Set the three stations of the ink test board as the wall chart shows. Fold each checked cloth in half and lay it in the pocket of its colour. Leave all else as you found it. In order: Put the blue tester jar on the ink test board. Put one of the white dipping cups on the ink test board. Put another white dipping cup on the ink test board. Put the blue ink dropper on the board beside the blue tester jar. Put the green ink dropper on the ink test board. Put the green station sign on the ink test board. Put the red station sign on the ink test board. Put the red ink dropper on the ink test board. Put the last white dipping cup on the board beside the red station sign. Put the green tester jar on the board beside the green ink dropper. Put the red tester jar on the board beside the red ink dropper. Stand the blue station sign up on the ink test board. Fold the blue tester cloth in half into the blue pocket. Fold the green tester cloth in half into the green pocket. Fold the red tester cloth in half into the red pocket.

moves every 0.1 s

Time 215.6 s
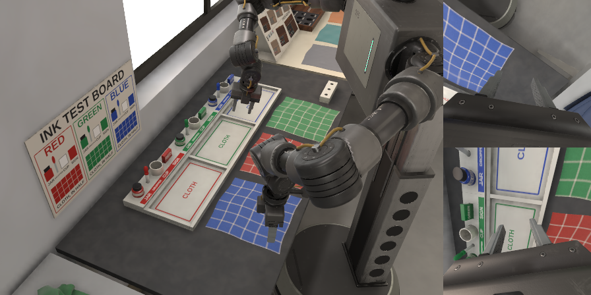C540 R520741591488597521599514490052e526641628 L534733437500600500495500400058e548629388

R502502461489515496500 L492509511500485500500
R502503461489515496500 L491508511500485500496
R502503460490515496500 L491509511500485500500
R501503461490514496497 L492509510500486500496
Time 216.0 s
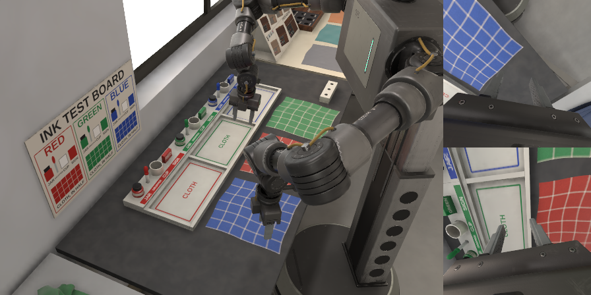C540 R521742575496600509595506469052e525644623 L531737442500600500516500401050e544633392

R501503460490514496497e496507487 L492509509500485500500
R502503461492511497497 L492509510500485500500
R502503462 L492509510500485500500
R501503463 L493510510500486500500
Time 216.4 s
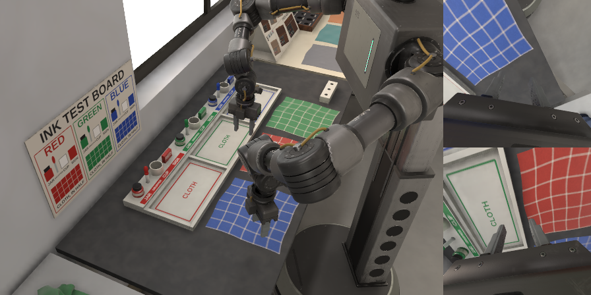C540 R521744560500600500590500457049e522647616 L527741446500600500536500407050e541636396

R501504463 L493510510500485500500
R502503462 L493510510500485501500
R503504463 L493510510500485501500
R503504463e495505464 L494511510500485500500
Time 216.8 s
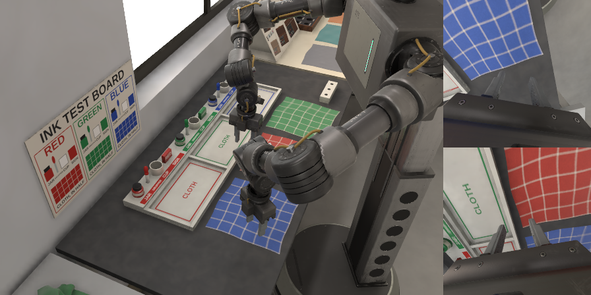C540 R522745546500600500591500458049e519650602 L525745449500600500554500416050e539640400

R504504464e496504464 L493511511500485500500
R505504463e498505464 L493511510500485500500
R507504464e500506465 L494511510500485500500
R508504464e502508465 L494510510500485500500
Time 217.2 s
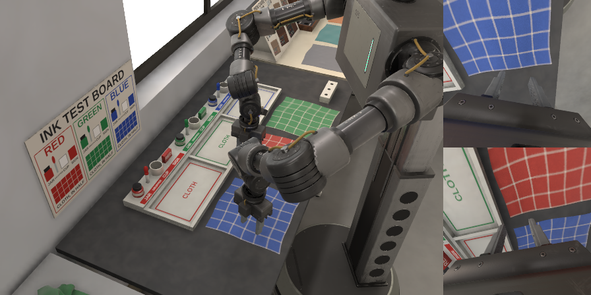C540 R524747531500600500591500458049e518652588 L522749453500600500570500429050e537645405

R510505464e503507465 L495511510500485500500
R513507466e505509466 L495511510500485500500
R516507468e506508468 L495511510500485500500
R519510470 L495512510500485501500
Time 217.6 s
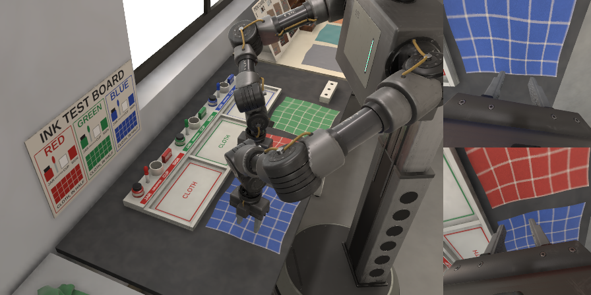C540 R529749518500600500591500458049e520656574 L520754457500600500583500445050e536649409

R519513471 L495512509500485501500
R518516474 L496512509500488500500
R515517479 L496510508500493500500
R512516484 L497508507500497500500
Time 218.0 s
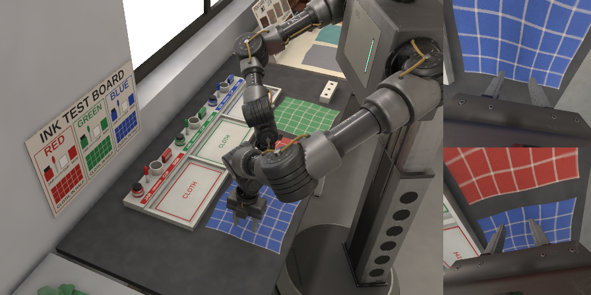C540 R535756508500600500591500458049e524661563 L518758461500600500590500457050e536654413

R509514489 L498507506
R506510493 L498504504
R503507496 L500503502
R502504497 L500501501
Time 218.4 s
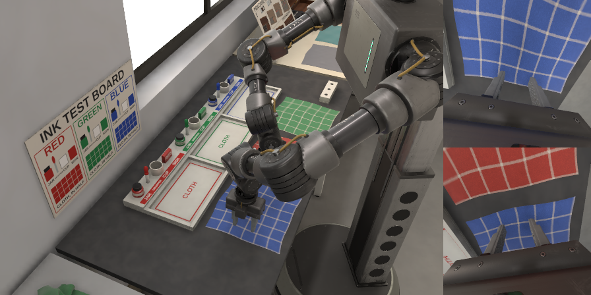C540 R537760505500600500591500458049e527664559 L518760462500600500591500458050e536655415

R501502499 L500501501
hold
hold
hold
R501505500 L501505500e499500502
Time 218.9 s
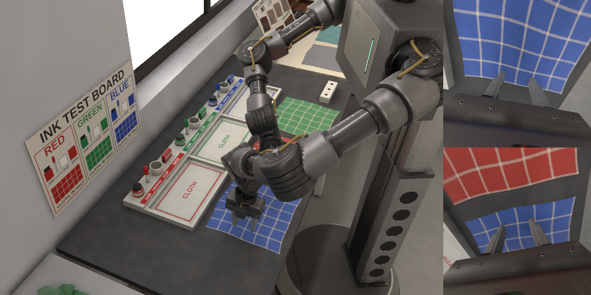C540 R538760505500600500591500458049e527665559 L518760462500600500591500458050e535655415

R502510500 L501510499
R502512500 L501512500
R500511500 L501511500
R500509500 L500508500
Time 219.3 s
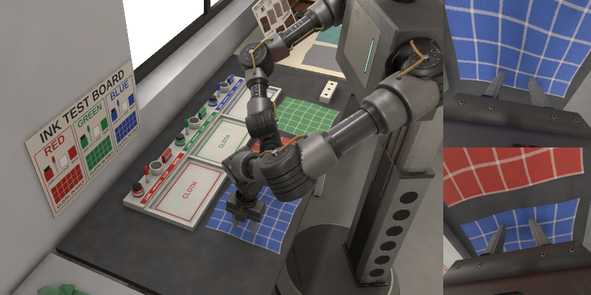C540 R538764505500600500591500458049e529667558 L518764462500600500591500458050e536657417

R500506500 L500505500
L500503500
hold
R501500500 L500500500
